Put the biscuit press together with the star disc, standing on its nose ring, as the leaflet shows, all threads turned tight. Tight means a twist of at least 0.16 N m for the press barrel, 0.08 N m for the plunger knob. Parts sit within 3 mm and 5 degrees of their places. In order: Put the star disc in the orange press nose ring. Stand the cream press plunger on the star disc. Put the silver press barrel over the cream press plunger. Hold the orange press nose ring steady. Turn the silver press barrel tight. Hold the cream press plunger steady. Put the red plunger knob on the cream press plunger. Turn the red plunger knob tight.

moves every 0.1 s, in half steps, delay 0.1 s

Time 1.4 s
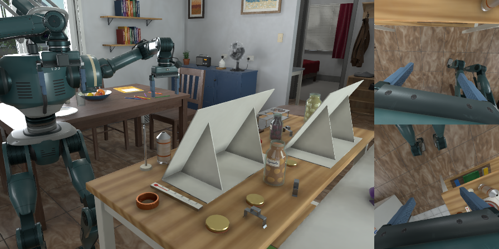C517 R399548483499600500582500557110e327505465 L474568565499600501417500444110e444522633

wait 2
L503500497499498498500
L506502492496496495500
L508504487493492492500
L513506483490488489500
L517506477487486488500
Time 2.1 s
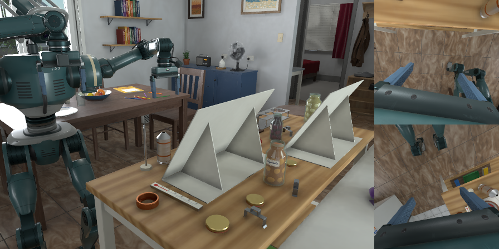C517 R399548483499600500582500557110e327505465 L475568563504600497420501440110e444522633

L519504470484484484500
L520502465479482482500
L521498458474480482500
L523494451470480481500
L521492446466480482500
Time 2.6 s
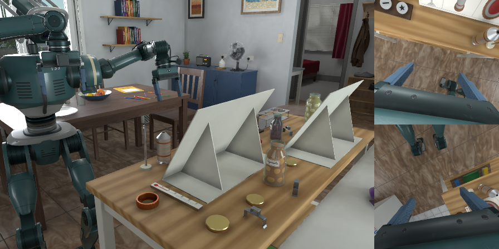C517 R399548483499600500582500557110e327505465 L481569553521596481431500427110e444523634

L517484441460480482500
L511476437455484482500
L507466430451488481500e501520508
L503456425449496482500
L501444425450508478500
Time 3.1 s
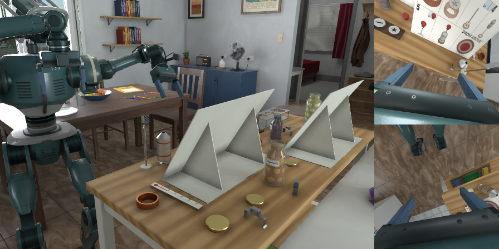C517 R399548484499600500582500557110e327505465 L484563536541576450442480421110e444527636

L505432430453522464500e499520504
L511418437463534443500e502526506
L517408445476542421500e505526502
L518408460488542407500e506528500
L513414470496536398500e506528500
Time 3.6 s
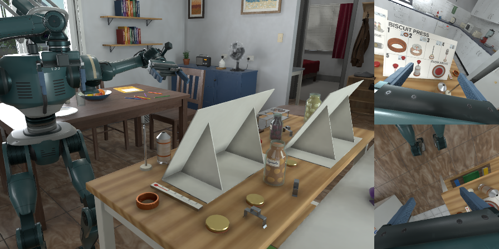C517 R399548483499600500582500557110e327505465 L487542519547531417414494449110e445533637

L507422476501530394500e508524497
L495432479504526392500e509522495
L483438483505524388500e510524492
L471446483505522384500
L460454484503518382500
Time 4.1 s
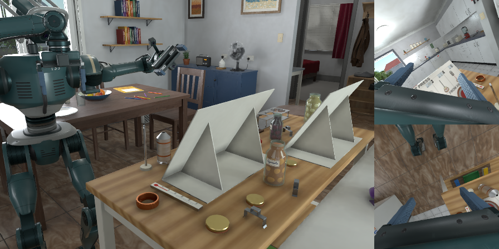C517 R399548483499600500582500557110e327505465 L486523513531490406442577473110e447540636

L452470483503516382500
L443482484502516380500
L440498485502516380500
L438512488498516382500
L437528490497518382500
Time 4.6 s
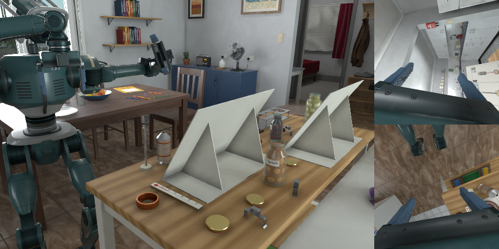C517 R399548483499600500582500557110e327505465 L471517508493477403542587477110e450545632

L437542495495520383500
L436554499495526383500
L440566504495532385500
L442580510497540382500
L454586519501546389500e516502473
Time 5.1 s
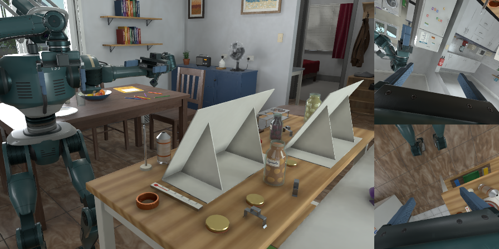C517 R399548483499600500582500557110e327505465 L454532508455502411589503455110e454546627

L468590528506548396500e515498471
Re500498500 L487586534511546405500e510482480
Re501500502 L506582540514546412500e508474480
L525584553520552406500e509472478
L545588567526558400500e507468478
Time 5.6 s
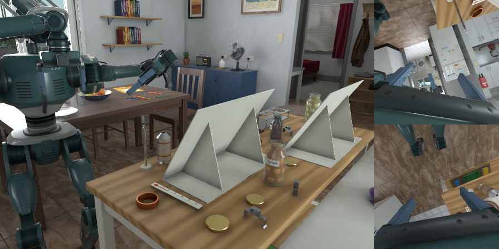C517 R399548483499600500582500557110e327505465 L449552515444548433545449426110e457544622

L556568569529552413500e506470481
L556542561529540437500e504476486
L555526555526532448500e502478489
L555514553526528455500e501478491
L550506552526524461500e500480494
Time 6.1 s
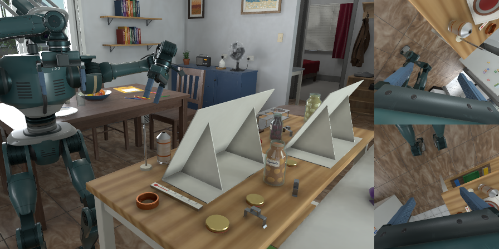C517 R399548483499600500582500557110e327505465 L463566532472591470476463410110e458538618

L547500549525520468500e500482494
L541496545523516475500e499484496
L535494539522514477500
L528492532517510483500
L522490526514508486500
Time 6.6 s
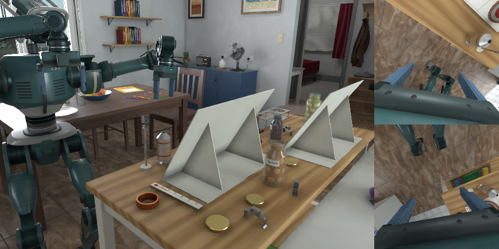C517 R399548483499600500582500557110e327505465 L475565544494600493454492412110e458533617

L515492518509504490500
L510496509506502494500
hold
L501500502
hold
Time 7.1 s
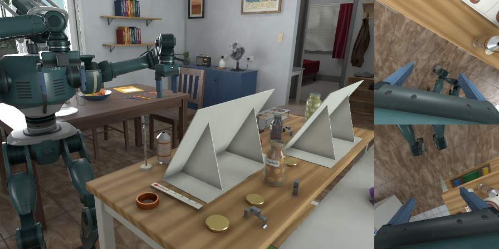C517 R399548483499600500582500557110e327505465 L478564548500600500451500413110e458533616

hold
hold
B505502501
B514505503
B527509506
B538512508
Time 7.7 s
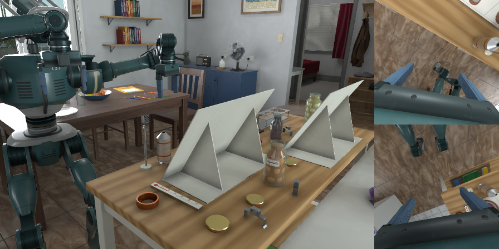C517 R401548483499600500582500557110e329505463 L480563547501600500452500413110e460533615

B547516510
B553518511
B558520512
B560520512
B560520512
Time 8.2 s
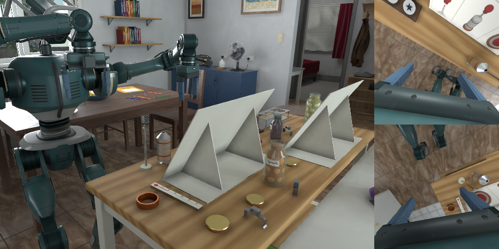C517 R426548469499600500580500560110e355505447 L503564536500600500455500411110e480533604

B557519512
L500500500 B550518511
B542515509
B533511507
B522507505
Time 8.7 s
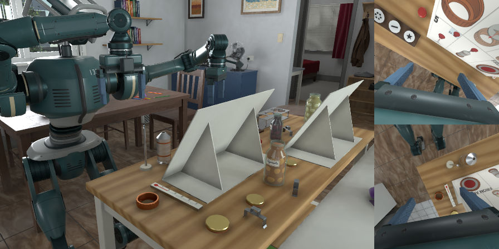C517 R456548454499600500577501563110e385505430 L529564525500600500459500409110e503533592

B510503502
hold
hold
hold
hold
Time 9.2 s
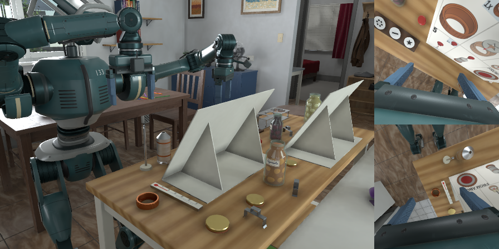C517 R461548452499600500577500564110e391505427 L534564523500600500459500409110e507533589

hold
hold
R483504495 L507514513500498500500
R466510489 L515532524500494500460
R447514481 L524550538500486500460
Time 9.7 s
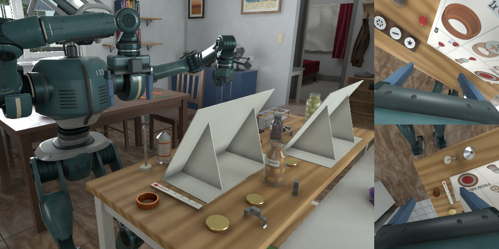C517 R459549451499600500577500564110e390505426 L535566525500600500461500408109e507534590

R432518475 L532560548500480500461
R427518475499500498500 L535568556500478500500
R430518476 L536572559500476500500
R447514481e447504481 L537572557500476500500
R464510487 L537572557502476499500
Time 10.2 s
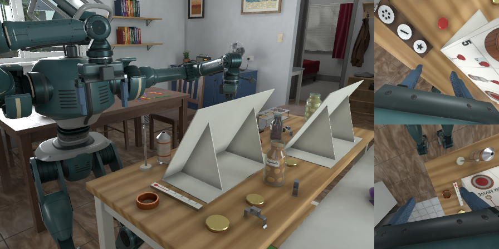C517 R441553444501600500577500564110e373507416 L544583539500600500479499402066e503545598

R483504495 L535568556502478499500
L531564551500480500500
L525548540500488500500
R500500500 L518532526
L508516512499498498500
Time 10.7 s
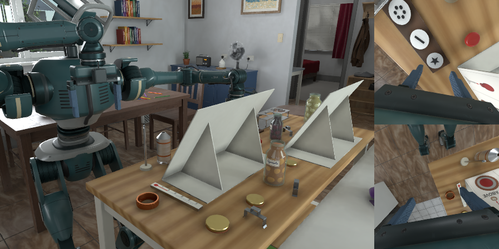C517 R438554443500600500577500564110e368507414 L552600551499600500495500400066e499552604

hold
hold
hold
hold
L504512501
L509524501
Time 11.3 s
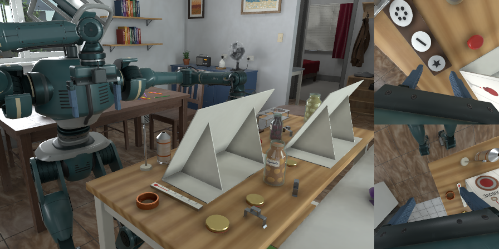C517 R438554443500600500577500564110e368507414 L552601552500600500496500400066e498553604

L509530501
L504530501
L501528502
L501524502
L500514500
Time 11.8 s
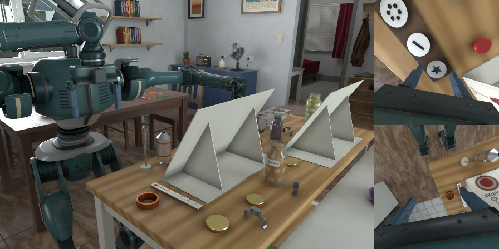C517 R438554443500600500577500564110e368507414 L554608553500600500496500400066e499552604

L500504500
hold
L500500500500500500482
hold
hold
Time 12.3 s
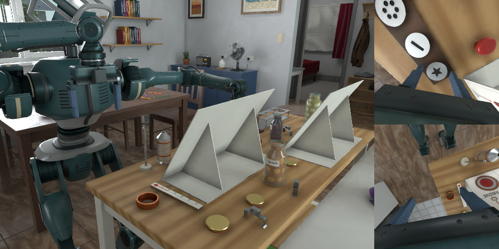C517 R438554443500600500577500564110e368507414 L554610553500600500496500400065e499552604

hold
L500500500500500500497
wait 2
L500480500
L499460498
L492460488
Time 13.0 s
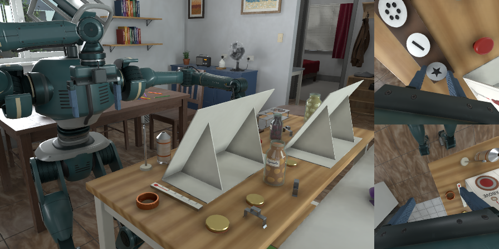C517 R438554443500600500577500564110e368507414 L554607553500600499496499400049e499552604

L481470477500498500500
L465478455500496500500
L451480434500494500500
L443480423501494502500
L439480418500494500500
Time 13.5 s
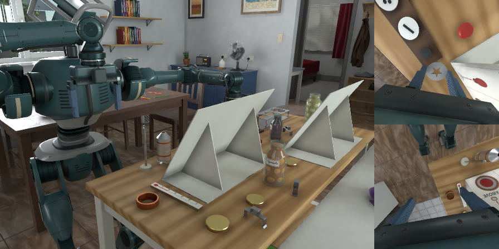C517 R438554443500600500577500564110e368507414 L547600543500600500499500400049e500550602

L438480416500494500500
L436480416498494501500
L439480418498494501500
L436480416498494501500
L437480418499494503500
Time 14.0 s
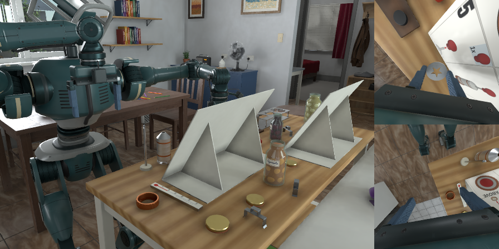C517 R438554443500600500577500564110e368507414 L528594519501600500505500400049e507542593

L438480416499492503500e525458434
L439482418500492500500e522454424
L436480416500494500500e518454424
L436480416498494501500e512458421
L436480416498494501500
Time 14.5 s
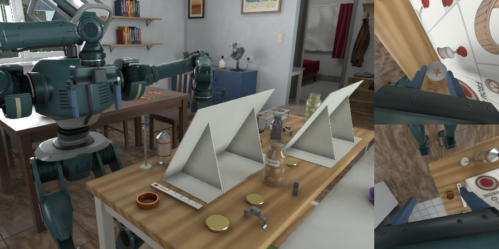C517 R438554443500600500577500564110e368507414 L511589496500600501512501401049e514531573

L437482418498494501500
L439482418498494501500
L436482416499494503500e489466408
L438482416
L440484415498496501500
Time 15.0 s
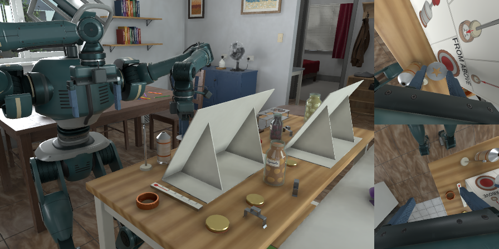C517 R438554443500600500577500564110e368507414 L495584474500600500518500402049e514521549

L440488415
L445494416
L449502416500502500500
L460516417500506500500
L471530417498512501500e464516422
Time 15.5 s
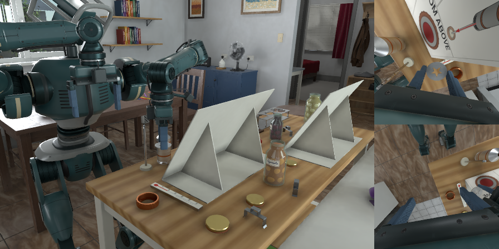C517 R438554443500600500577500564110e368507414 L480583451500600501518501402049e506518523

L479548423498516501500
L481564428500518500500
L479572435499520498500
L478570444497520499500
L482556460498516501500
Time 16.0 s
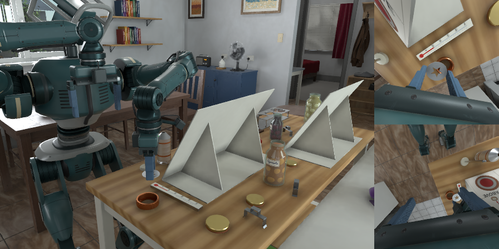C517 R438554443500600500577500564110e368507414 L473598431500600501503501400049e496527502

L489540474497510499500
L493520487499506498500
L499506496
hold
L503500501498500501500
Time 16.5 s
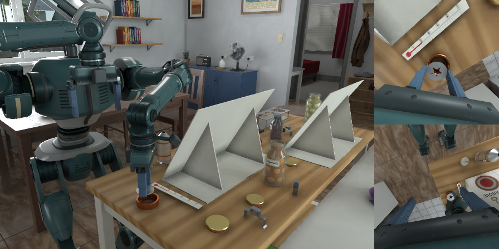C517 R438554443500600500577500564110e368507414 L471605426500600500496500400049e492533496

hold
L500500500
hold
hold
L506508498
L511516494
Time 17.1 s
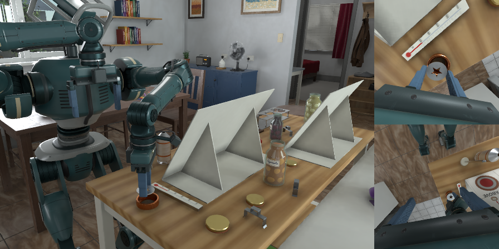C517 R438554443500600500577500564110e368507414 L471605426500600500496500400049e492533496

L511520494
L507520495
L503520497
L500516500500500500509
L500508500
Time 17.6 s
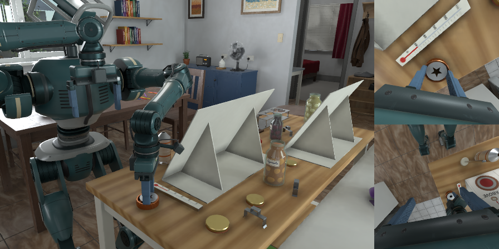C517 R438554443500600500577500564110e368507414 L473610425500600500496500400049e492537495

hold
L500508500
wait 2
L499494504
L501480510
L503466527
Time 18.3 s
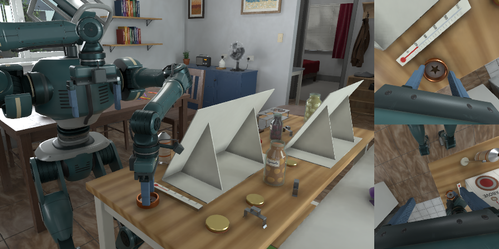C517 R438554443500600500577500564110e368507414 L473610425500600500496500400058e492537495

R499500503 L505460549500502500500
R498502518500496500500 L509456567500506500500
R499506539500490500460 L514452576500510500500e540452566
R502510559500482500460 L521452582500512500500e541458574
R504510571500474500460 L526454584502514499500e541470579
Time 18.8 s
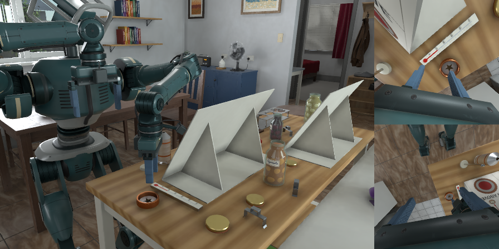C517 R438555447500600500574500567106e369507415 L475599439500600499491499400058e501527508

R512514576500470500460 L533458582502514499500e538476582
R520516576500468500460 L539464580502512499500e531480582
R534516571500466500466 L549470578
R547514562500466500500 L559474577501498502500
R562516548500468500500 L567480574501494502500
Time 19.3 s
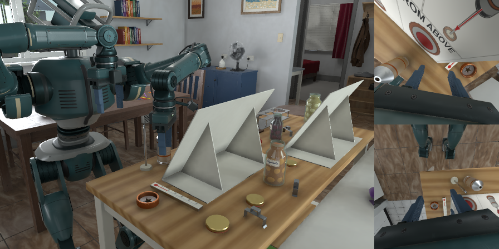C517 R442558467500600500553500585061e382506420 L484588461501600499481500402058e510521531

R570518537500468500500 L570482573502492499500
R568524531500470500500e564518537 L570484573502490499500e509506586
R559530530500474500500e554516534 L568484571502488499500
R541532526500482500500 L565486570502488499500
R523526517 L563488563502490499500
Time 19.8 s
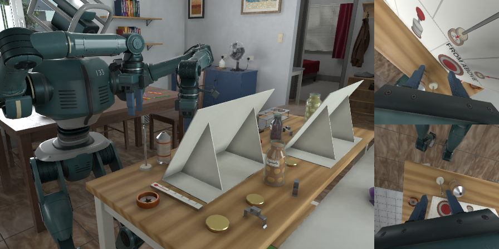C517 R459564478500600500526500596045e400510430 L502583481500600499489499401058e514523556

R510516509 L549490548502492499500
L533492533500494500500
L515496518
hold
L500500500
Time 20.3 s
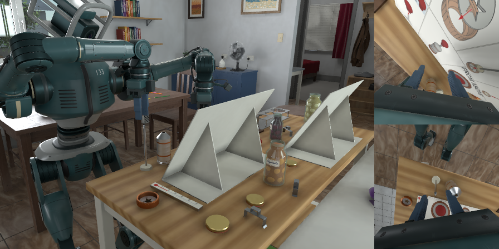C517 R462568481500600500523500597045e404512432 L513581493500600499496499400058e514527568

hold
R500500500500498500500
hold
hold
R506516494500500500484 L517500513
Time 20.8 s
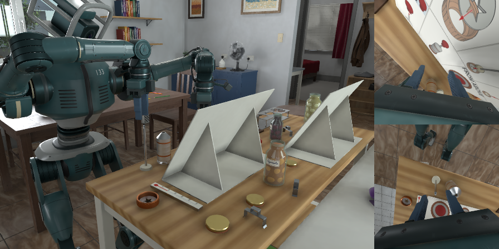C517 R462568481500600500523500597045e404512432 L513581493500600500496500400058e514527568

R511532490 L533500527
R510542492501500502500 L537502532
R507546495 L533500527
R501548497 L518500515
R500546500 L506500504
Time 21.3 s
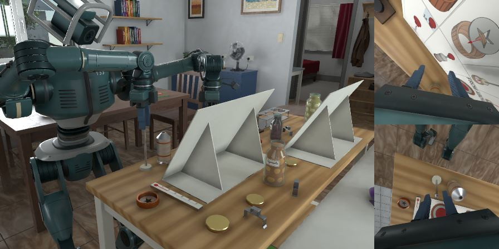C517 R464578479499600500523500597029e405517431 L521581499500600499496499400058e513530574

R499542498
R500536500
R500520500
hold
R500500500
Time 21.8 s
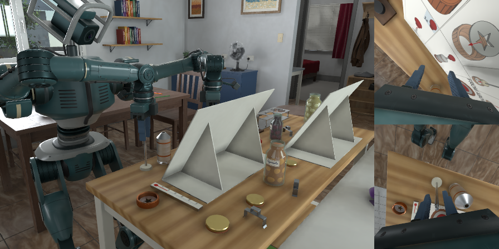C517 R464586479499600500523500597029e407522430 L521581499500600500496500400058e513530574

R500500500500500500470
hold
hold
hold
hold
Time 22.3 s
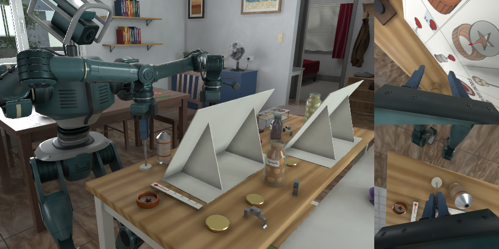C517 R464586479499600500523500597008e407522430 L521581499500600500496500400058e513530574

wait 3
R500478500
R501454497e491474505 L496500499502498499500
R502444482500502500500 L480496497500488500500
R506446462500504500500 L464494494500474500514
R509458431500512500500 L450492490500454500500e498484494
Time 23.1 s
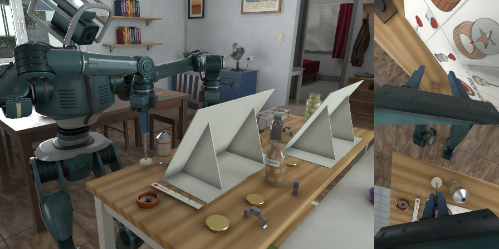C517 R464579478499600500523500597007e405518430 L519581499500600500499500400058e513530574

R514474408500518500500 L441490489500438500500e497478491
R516488395500520500500 L437490489500430500500e498480488
R515496393500522500500 L434492487498428501500e498480484
R515498393500522500500 L432492488499426503500e498478482
R515502393498522501500 L432490488499424503500e496476478
